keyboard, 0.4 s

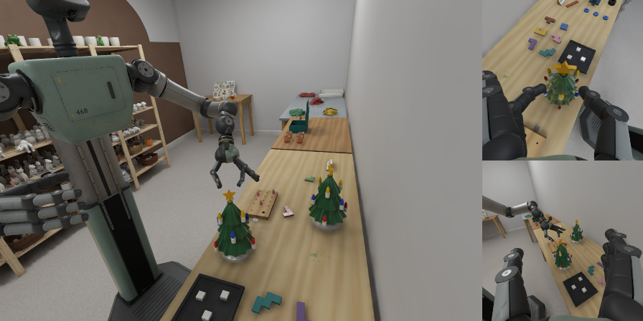R -339 195 351, 72 11 69, 69 3 -73, 126, tips 0 -75 145, 23 74 147, 0 74 147, -23 74 147. L -80 413 702, 2 71 -70, -100 0 -4, 52, tips 0 35 145, 23 -100 131, 0 -34 147, -23 -102 130. Base. Camera 688, -4 42 91, 100 9 0

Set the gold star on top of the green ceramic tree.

L> a2 r39 w45 z13 thumb 0 1 0 ring 0 1 0
